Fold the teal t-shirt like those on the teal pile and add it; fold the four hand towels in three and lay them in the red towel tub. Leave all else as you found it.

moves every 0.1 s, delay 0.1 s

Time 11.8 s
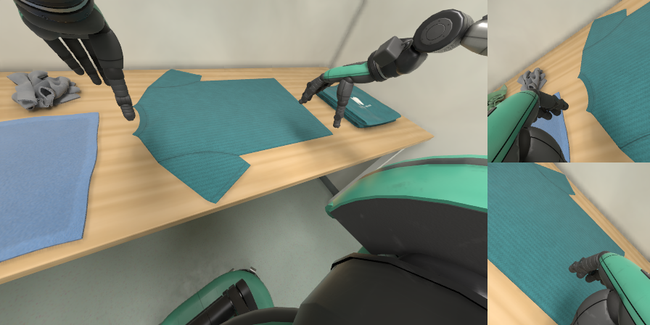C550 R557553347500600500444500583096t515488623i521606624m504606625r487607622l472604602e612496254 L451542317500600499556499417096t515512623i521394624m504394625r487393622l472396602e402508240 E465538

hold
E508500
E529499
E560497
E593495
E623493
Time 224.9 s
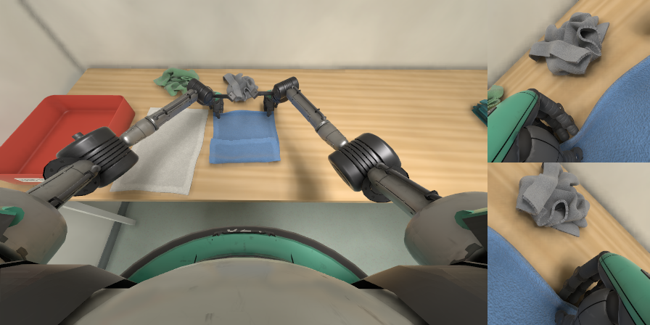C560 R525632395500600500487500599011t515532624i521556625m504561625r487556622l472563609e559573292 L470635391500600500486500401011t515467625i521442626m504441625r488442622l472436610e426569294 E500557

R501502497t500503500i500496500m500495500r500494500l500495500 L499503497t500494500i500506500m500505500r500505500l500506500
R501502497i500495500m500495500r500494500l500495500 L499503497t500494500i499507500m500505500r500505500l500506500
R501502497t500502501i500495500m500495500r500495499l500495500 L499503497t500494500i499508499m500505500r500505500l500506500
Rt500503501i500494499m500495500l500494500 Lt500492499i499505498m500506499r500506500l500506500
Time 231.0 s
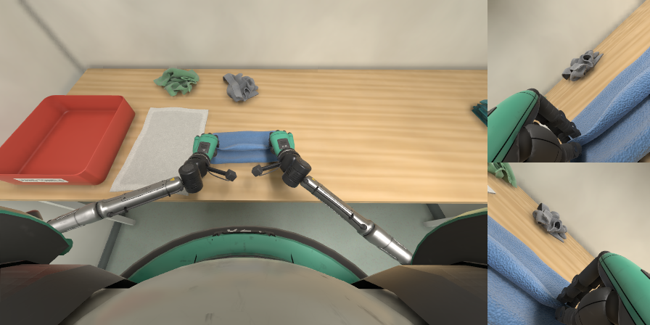C560 R525627344500588547487454588002t515535626i521550626m503553628r487548621l472549609e589592239 L471629339500588547486546412002t515463625i522446627m504445627r488453622l472451609e394579256 E500557

R500499500495500500500t501500498i501510502m500509499r500509501l498514502 L500499500494500500500t500501499i500493501m500492499r499487501l497488502
R500498500491500500500t500485499i500522501m500521498r499526502l499526501 L500498500491500500500t500517499i499480500m500479500r499472501l498476502
R500497500488500500500t500479499i500525500m500524499r500528501l500524500 L500497499489500500500t500523500i499477499m500478499r499472500l500475500
R500496500487499500500t500480500i499520499m500517499r501518499l501516499 L500495500488501500500t500521499i499481498m500483499r501481499
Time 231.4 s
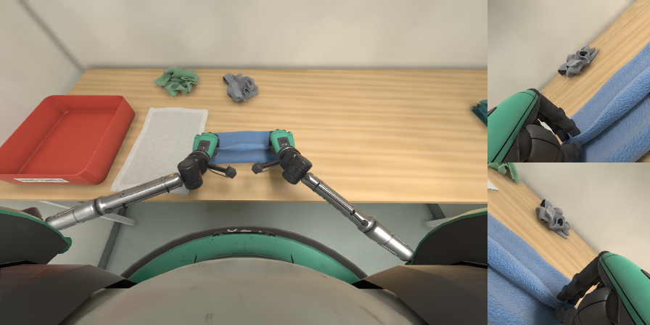C560 R526627344500591541487460591012t515533624i521558628m504562626r487558623l470562611e590591241 L471629339500592540486539409012t515466625i522440627m504437626r487440623l469439611e393578257 E500557

R499494500487499500500t500490499i500512498m500508499r501508498l502509499e504494520 L500495500488501500500t500511499r501492498l501491499
R499494499489499500500t500497500r500505499l501506499 L501494500489501500500m500498499r501497499l502494499
R499493499491499500500l501504499 L501493500490501500500t500501500
R499493499492499500500 L501493500492501500500
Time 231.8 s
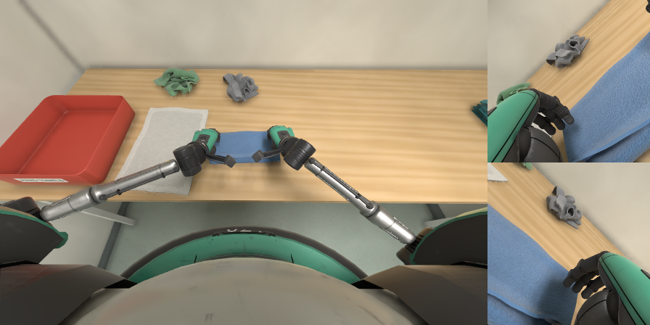C560 R525625343500597524486476596049t515514624i521579626m504579625r487578622l472580610e591589248 L471627338500597524485524404050t515486624i521421625m504420625r487421622l471420610e393575261 E500557

R499492500493499500500 L501493500493501500500
R499493499493500500500 L501493500493501500500
R499493499494500500500 L502493500494501500500
R499494499494499500500 L502493500494500500500
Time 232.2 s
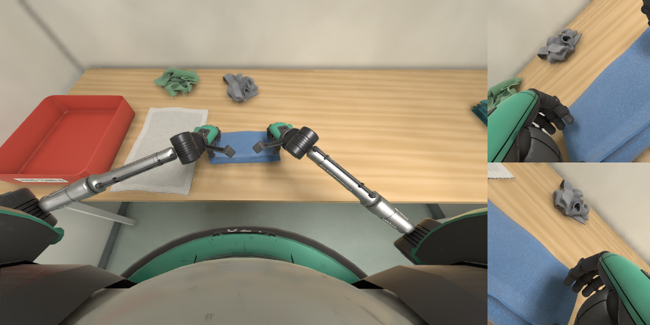C560 R525622342500599512485488598050t515514625i521580625m504579625r487580622l472582609e590588253 L472624338500599512483512402050t515486624i521421625m504421625r488420622l473418609e393573265 E500557

R498493499494499500500 L501494499494500500500
R498493499494500500500 L501494499494501500500
R499493499495500500500 L501493500495501500500
R500495499496499500500 L501494500496500500500
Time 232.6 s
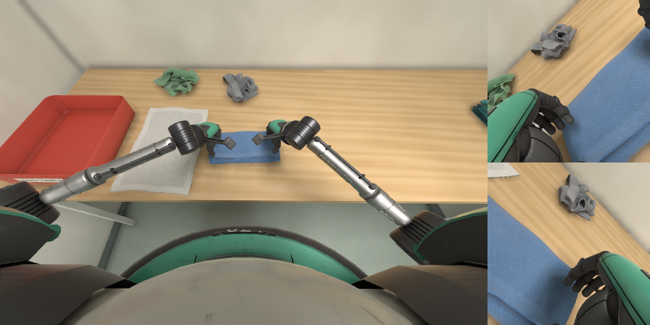C560 R524620341500600504484496599050t515514625i521580625m504579625r487580622l472582609e589588257 L472621337500600503482503402050t515486624i521421625m504421625r488420622l473418609e394572268 E500557

R500496500497499500500 L501496500497500500500
R500498500
hold
hold
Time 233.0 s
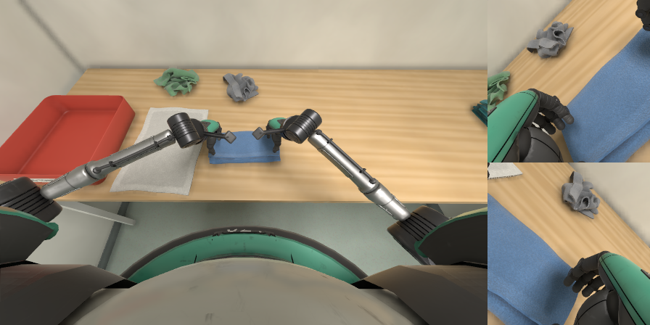C560 R524618341500600500483500598050t515514625i521580625m504579625r487580622l472582609e589587258 L472620337500600500482500402050t515486624i521421625m504421625r488420622l473418609e394572269 E500557

R500500498t500497500i500503500m500504500r500503500l500504500 L500500498500501500500t500503500i500497500m500496500r500496500l500496500
R500501497500499500500 L501501496
R499503494501498499500 L501503493501502500500i500497500r500497500
R499505491502496500500 L502505491502504500500
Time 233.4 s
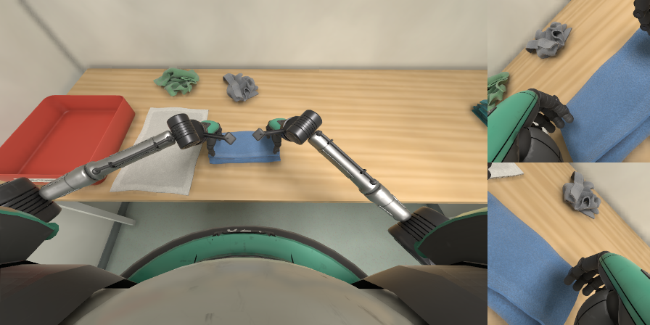C560 R524619340500600500482500598055t515512625i521582625m504582625r487582622l472586609e589587258 L473620336500600500481500402055t515488624i521418625m504417625r488417622l473414609e394572268 E500557

R499508490502495500500 L502508490502505501500e494497495
R499511490502495500500 L502511490502505500500
R499513493 L501513493502503500500
R499515496501498500500 L501515496501502500500
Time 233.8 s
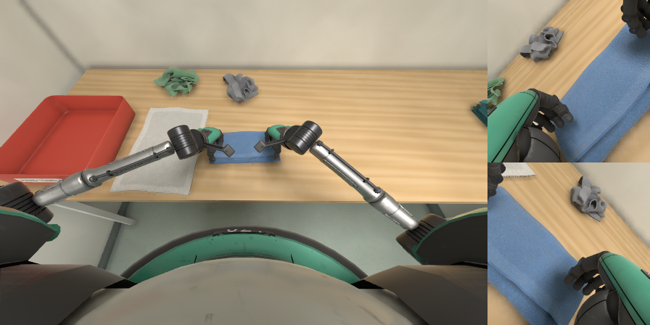C560 R523623336500600503476497597056t515511625i521582625m504583625r487583622l472586609e592587254 L473624333500600503475503403057t515489624i521417625m504417625r487417622l473414609e392572266 E500557

R499515498 L501515498
R500515498 L501515499
R500514499 L500514499
R500512499 L500512499
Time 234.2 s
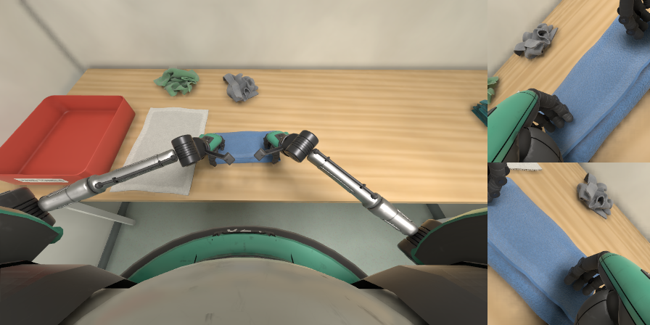C560 R523629335500600504475496597056t515511625i521582625m504583625r487583622l472586609e592588251 L474631332500600503474503404057t515489624i521417625m504417625r487417622l473414609e393573264 E500557

R500508500 L500509500
R500505500 L500506500
hold
Ri500501500
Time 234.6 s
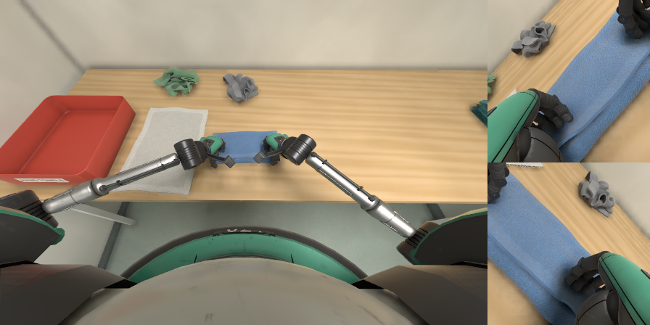C560 R523632336500600505475495597056t515511625i521582625m504583625r487583622l472586609e592588251 L474634332500600504474504404057t515489624i521417625m504417625r487417622l473414609e393575264 E500557

Rm501500501r501501500 Lm501500501
hold
Rt500503500i500497500m500498501r500497500l500497500 Lt500496500i500503500m500502501r500503500l500503500
R500503501t500505500i500495500m500495500r500495500l500495500 L500502501t500495500i500505500m500505500r500505500l500505500
R499503502 L500503503t500495500m500505500r500505500
R499503502t500504500i500495500m500495500r500495500l500495500 L501503503t500496500i500505500m500505500r500505500l500504500
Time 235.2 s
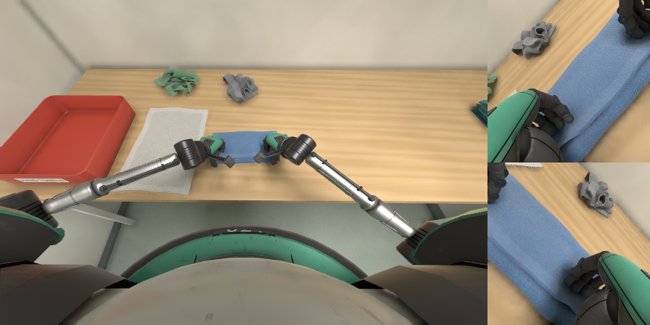C560 R523632336500600505475495597051t515514625i521580625m504580625r488580622l472582609e591588251 L474634332500600505474504404051t515485624i521420625m504419625r488420622l473418609e393575264 E500557

R500503502t500504500i500495500m500495500r500495500l500495500 L501503502t500496500i500505500m500505500r500505500l500504500
R500503502t500504500i500495500m500495500r500495500l500495500 L500503502t500496500i500505500m500505500r500505500l500504500
R499503502t500504500m500495500r500495500l500495500 L500503503t500496500i500505500m500505500r500505500l500504500
R499503502t500504500i500496500m500496500r500495500l500495500 L500503503t500496500i500505500m500505500r500505500l500505500
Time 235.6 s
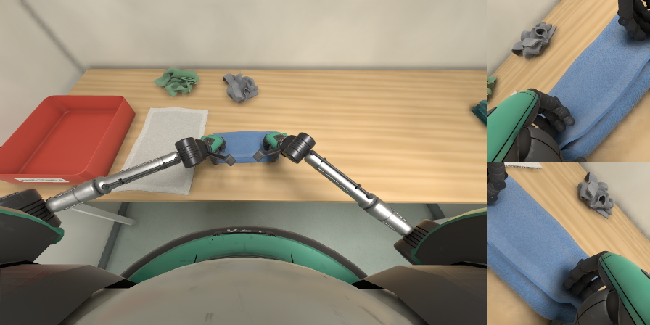C560 R523631338500600505475495597040t515519625i521574625m504574625r488574622l472575609e590589252 L474634334500600505474505404040t515481624i521425625m504425625r488426622l473424609e394575265 E500557

R500503502t500505499i500496500m500496500r500495500l500495500 L500503502t500496500i500505500m500505500r500505500
R500503502t500505500i500496501m500496501r500494500l500495500 L500503502t500496500i500505500m500505500r500505500l500505500
R499503503t500504500i500496500m500496500r500494500l500495500 L500503503t500496500i500505500m500505500r500506500l500505500
R499503503t500504500i500495500m500496500r500494500l500495500 L500503503t500495500i500505500m500505500r500506500l500505500
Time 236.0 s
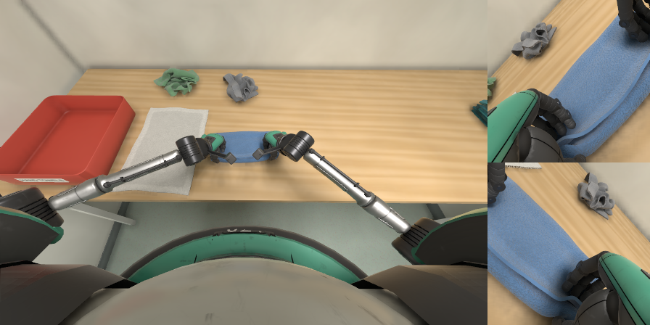C560 R522631339500600505474495597031t515524624i521569626m504570625r488568622l472569609e590589253 L475634335500600505474505404032t516478625i521430625m504431625r488432622l472430609e395575266 E500557

R499503503t500505500i500495500m500495500r500494500l500495500 L500503503t499495500i500505500m500505500r500506500l500505500
R500503502t500505500i500496500r500494500l500494500 L500503503t499495500i500505500m500504500r500506500l500505500
R500503502t500505500i500495500m500496501r500494499l501494500 L500503502t500495500i500505500m500504500r500506499l500505500
R500503503t500506500i500495500m500496501r500493499l501494500 L500503502t500494500i500505500m500504501r500506499l500505500
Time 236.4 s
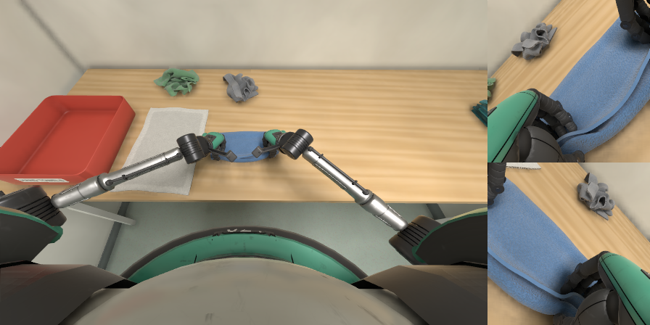C560 R522631340500600505474495597023t515527625i521565625m504565625r488563622l472563609e589589254 L475633336500600504474504404022t515473625i521436625m504436625r487438622l472435609e396575266 E500557

R499504503t500506500i500495500m500496500r500494499l500494500 L500503502t500494500i500505500m500504501r500506500l500505500
R500504502t500506500i500495500m500495500r500495500l500495500 L500503503t500494499i500506500m500505500r500505500l500506500
R500503502t500507499i500495500m500495500r500495500l500495500 L500504503t499493499i500506500m500506500r500505500l500506500
R500504503t500503499i500494500m500495500r500495500l500494500 L500504503t499493499i500506500m500506500r500506499l500506500
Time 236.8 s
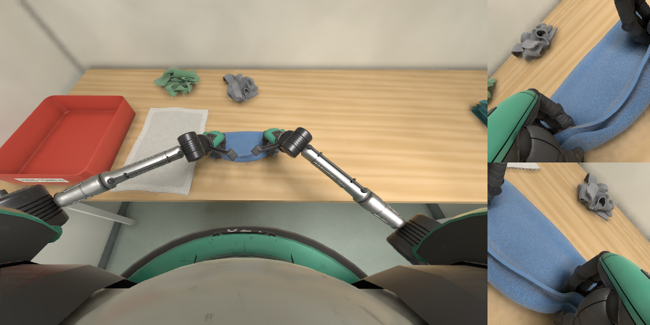C560 R522631342500600505474495597015t515530625i521560626m504560625r488557622l472556609e588589255 L475633338500600504474504404013t516469625i521441626m504440625r487444622l472442609e396576267 E500557

R500504503i500493500m500495500r500494500l500494500 L500503503i500507500m500505500r500506500l501506500
R500504502i500493500m500494500r500494499 L500504502t499498499i500507499m500506499r500506500l501506500
Ri500492499m500495500r500494499 Li500508499m501506500r500506500
Ri500492498m500494500 Li500503499m501506500
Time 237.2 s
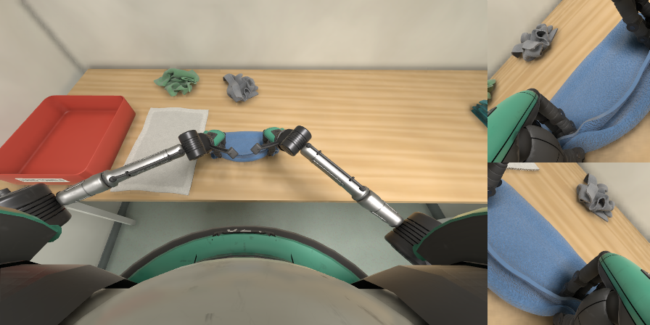C560 R521631343500600505475495597012t515527626i521553627m504554626r487550622l472549609e588589256 L476633339500600504474504404010t517471626i521447626m504446626r487450622l473450610e397576268 E500557

Ri500496499m500493499 Lm500507499
Rm500493499 Lt499490498i500504499m500502499
Rt500513497i500494498m501498498 Lt499486497i500506498m500503498
Rt501518496i499492497m501497498 Lt500481495i499509497m501504497
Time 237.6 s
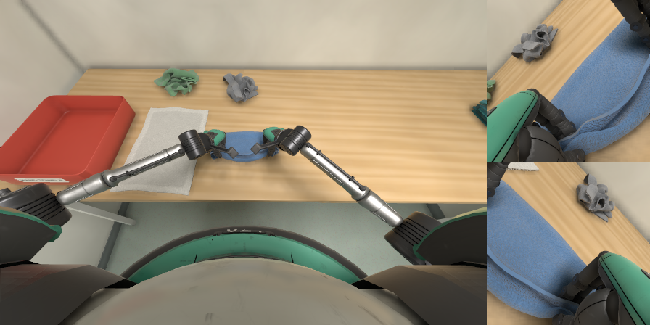C560 R521631343500600505474495597010t515526626i521552626m503551626r487548622l472549609e588589256 L476633339500600505474504404008t517471625i521448626m504447626r487452622l473451609e397576268 E500557

Rt501521495i499490496m501496497
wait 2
R501503499 L499502499
R501500500 L499500500
R501496501 L499496501
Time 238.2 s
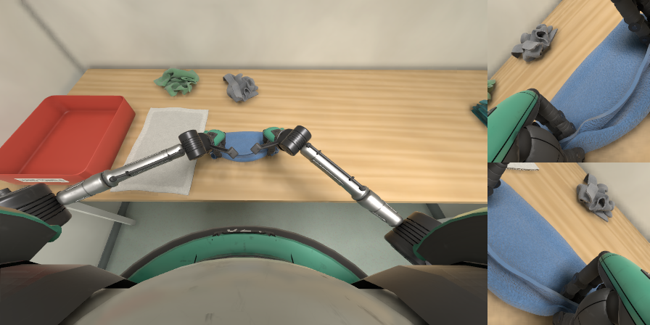C560 R521631343500600505475495597009t516528626i521552626m504552626r487548622l472549609e588589256 L476633339500600504473504404007t517470625i520447626m504448625r487452622l473451609e397576268 E500557

R500491502 L499491502
R500488503 L499488503
R500486503 L500487503
R500486503 L500486503
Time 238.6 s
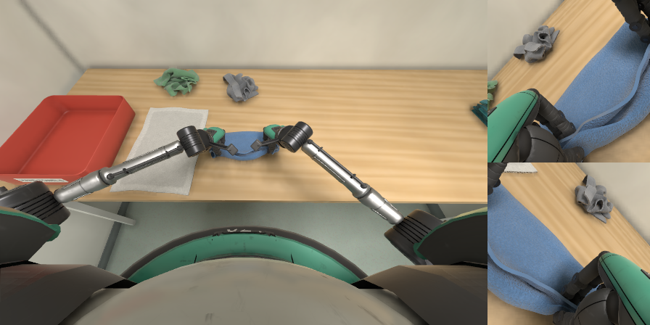C560 R521628343500600504475496597007t516529625i521552626m504552626r487548622l472549609e588588257 L475630339500600504474504404006t517469625i520447626m504448625r487452622l473451609e397575268 E500557

R500486503 L500485503
R500488503 L500487502e498494506
R500490503 L500491502
R500494502 L500495501
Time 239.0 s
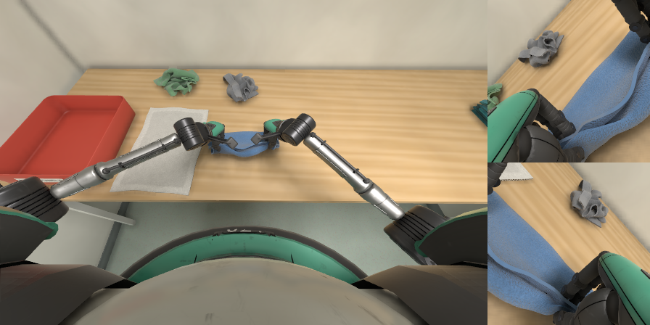C560 R521622344500600504475496597007t516529625i521552626m504552626r487548622l472549609e588588259 L476624340500600504474504404006t517469625i520447626m504448625r487452622l473451609e396573270 E500557

L500497500
hold
hold
L500500500
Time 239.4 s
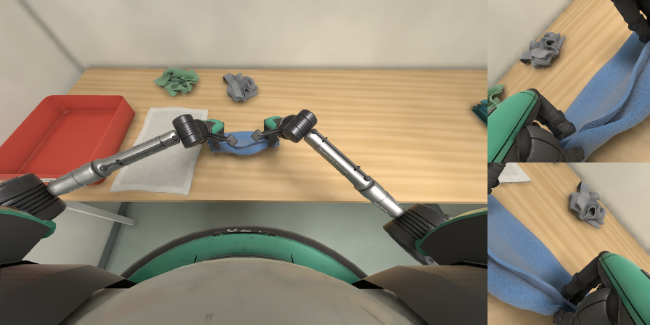C560 R521621345500600504475496597007t516529625i521552626m504552626r487548622l472549609e588587260 L475623341500600504474503404006t517469625i520447626m504448625r487452622l473451609e396572271 E500557

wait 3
R501501499
Re503497502
R500500500
hold
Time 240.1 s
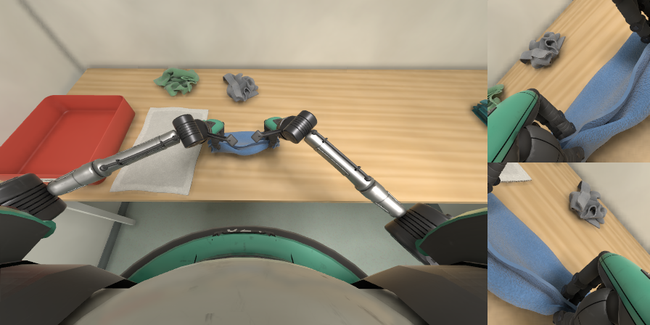C560 R521621345500600504474496597007t516529625i521552626m504552626r487548622l472549609e588587260 L475623341500600504474503404006t517469625i520447626m504448625r487452622l473451609e396572271 E500557

hold
hold
R500495501 L500496501
R500490501 L499491502
R499482503 L498481505
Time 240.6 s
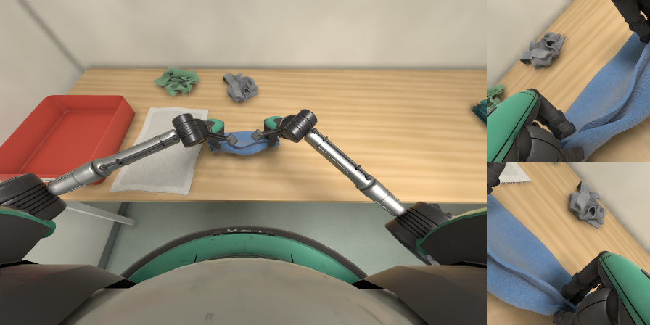C560 R521620345500600504474496597007t516529625i521552626m504552626r487548622l472549609e588587260 L475622341500600504474503404006t517469625i520447626m504448625r487452622l473451609e396572271 E500557

R498475505 L496473507
R495468506 L493467509
R492465507 L489465510
R489464508 L485464511
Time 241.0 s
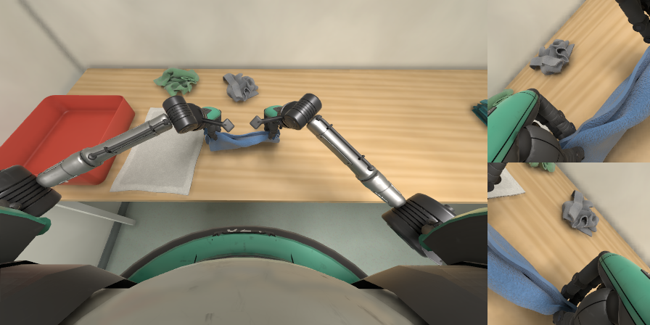C560 R519607347500600504475496597007t516529625i521552626m504552626r487548622l472549609e586585266 L473609345500600504474504404006t517469625i520447626m504448625r487452622l473451609e394567273 E500557

R487465509 L481465512
R483468510 L478467512
R479470510501500500500 L474470511501500500500
R473474510502500500500 L470474510502500500500
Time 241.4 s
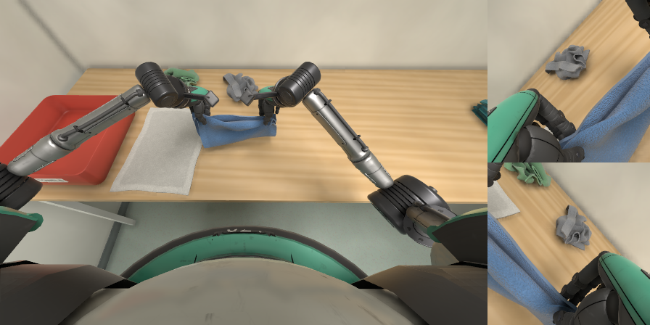C560 R512594351500600504474496597007t516529625i521552626m504552626r487548622l472549609e579582276 L464595350500600504474504404006t517469625i520447626m504448625r487452622l473451609e389561274 E500557

R469478509503500500500 L467478509502500500500e482480489
R466481509 L464481509502500500500
R464484508502500500500 L463483508502500500500
R463487508503500500500e474488520 L462487507502500501500
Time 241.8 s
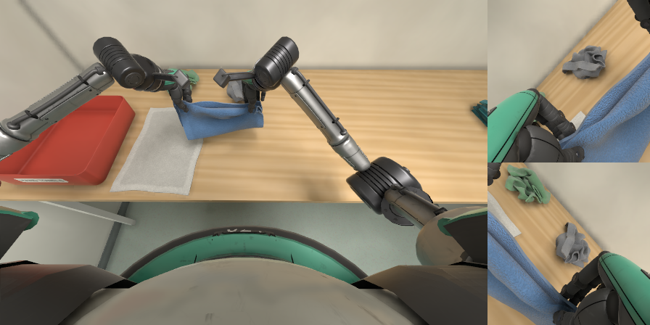C560 R498585355500600507474493596007t516530625i521552626m504552626r487548622l472549609e567579285 L450587354501600507474507404006t517469625i520447626m504448626r487452622l473451609e382553269 E500557

R462489508e479483521 L461489507503500501500
R462492508503500500500e477483518 L461492507
R461495508503500500500e473487513 L460494508503500500500
R460497507503500500500 L459496507503500500500
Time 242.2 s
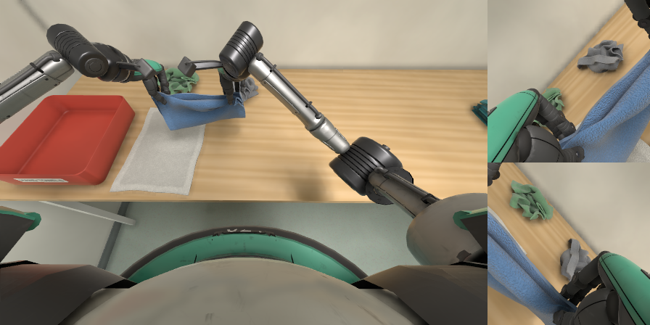C560 R482582359500599511474490596007t516530625i521552626m504552626r487548622l472549609e557573292 L434583357500599511473510404006t517468625i520447626m504448626r487452622l473451609e376547261 E500557

R460498507503500500500 L459498506503499500500
R459498506504500500500e470487507 L459498506503499500500
R460499506e476480510 L460498506503500500500
R464499505503500501500e481475512 L463499505
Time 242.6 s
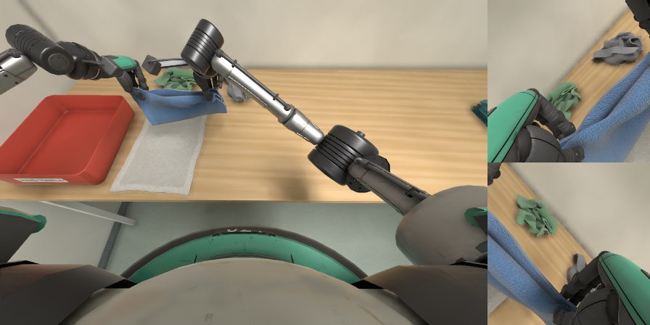C560 R467581361501599514474487596007t516530625i521552626m504552626r487548622l472549609e547569295 L419582360500599514474514404006t517468625i520447626m504448626r487452622l473451609e373542255 E500557

R470500505503500501500e485475511 L468499504502500501500
R479500504e489481508 L478499503
R487500502e493488505 L486500502501500500500
R495501501e497495502 L494500501
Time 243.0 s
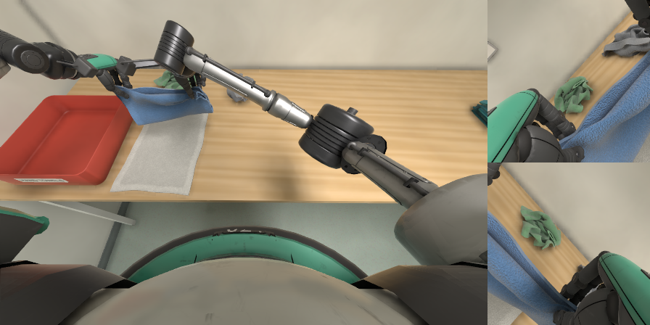C560 R456580363500599517474484595007t516530625i522552626m504552626r487548622l472549609e540559299 L407582362500599517474516405006t517468625i520447626m504448626r487452622l473451609e372538251 E500557

Re500499501 L498499500
hold
hold
hold
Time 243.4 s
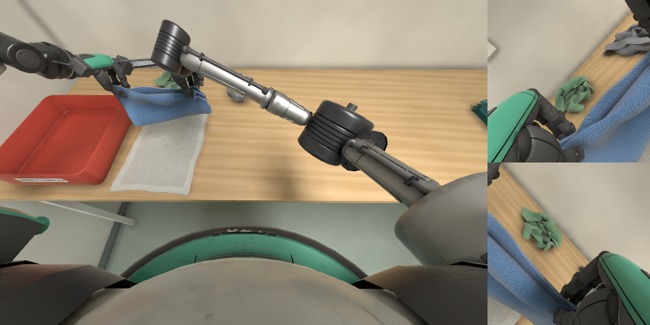C561 R455580363500599517474484595007t516530625i522552626m504552626r487548622l472549609e539557300 L406582362500599517474516405006t517468625i520447626m504448626r487452622l473451609e371538251 E500557

B500502500
B501506500
B502514500
R498500500 B502521500
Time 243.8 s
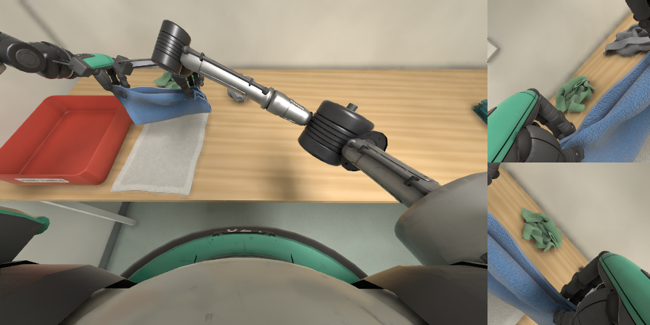C560 R455580363500599517474484595007t516530625i522552626m504552626r487548622l472549609e539558300 L406582362500599517474516405006t517468625i520447626m504448626r487452622l473451609e371538251 E500557

B502529500
B503535501
B504541501
B505546500
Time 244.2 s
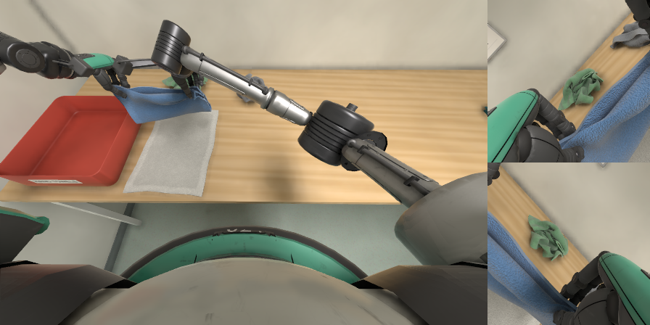C560 R455580363500599517474484595007t516530625i522552626m504552626r487548622l472549609e541558300 L406582362500599517474516405006t517468625i520447626m504448626r487452622l473451609e373538251 E500557

B505551500
B505554500
R499500500 B505556501
B506558501
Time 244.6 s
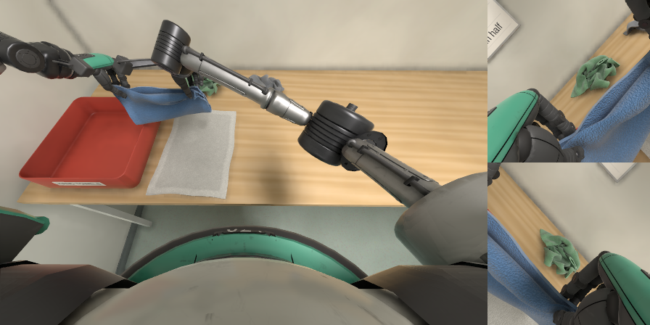C561 R455580363500599517474484595007t516530625i522552626m504552626r487548622l472549609e539558300 L406582362500599517474516405006t517468625i520447626m504448626r487452622l473451609e371538251 E500557

B506560501
B506559500
B506558500
B506556500
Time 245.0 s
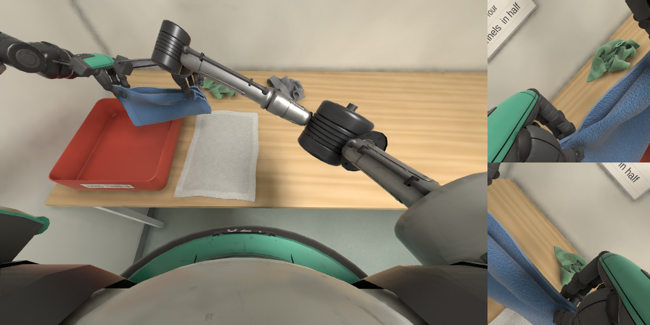C561 R455580363500599517474484595007t516530625i522552626m504552626r487548622l472549609e539558300 L406582362500599517474516405006t517468625i520447626m504448626r487452622l473451609e372538251 E500557

B505553501
B504548501
R502499499501500500500 B504544501
B504538500
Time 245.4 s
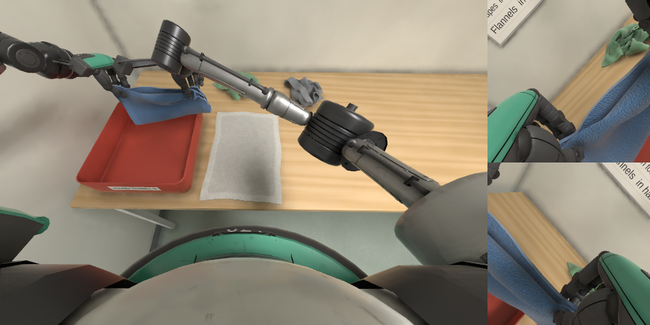C561 R455581363500599517474484595007t516530625i522552626m504552626r487548622l472549609e542558300 L407582362501599517474516405006t517468625i520447626m504448626r487452622l473451609e374538251 E500557

B503532500
B502525500
B502519500
B501511500
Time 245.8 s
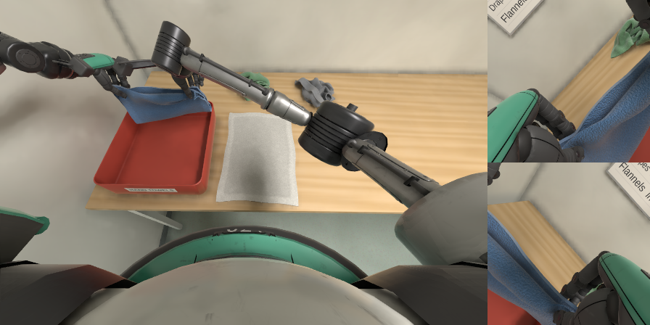C561 R455581363500598517474483595007t516530625i522552626m504552626r487548622l472549609e541558300 L407582362501599517474516405006t517468625i520447626m504448626r487452622l473451609e373538251 E500557

hold
hold
hold
hold
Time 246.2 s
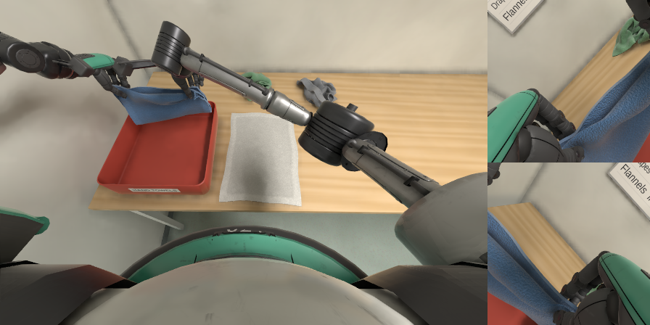C560 R455580363500598517474483595007t516530625i522552626m504552626r487548622l472549609e539558300 L406582362500599517474516405006t517468625i520447626m504448626r487452622l473451609e371538251 E500557

hold
hold
E504500
E523498
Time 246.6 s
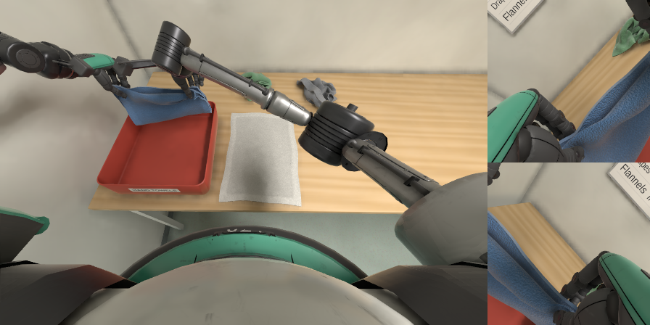C561 R455580363500598517474483595007t516530625i522552626m504552626r487548622l472549609e539558300 L407582362500599517474516405006t517468625i520447626m504448626r487452622l473451609e372538251 E500557

E553494
E581491
E592490
E580491
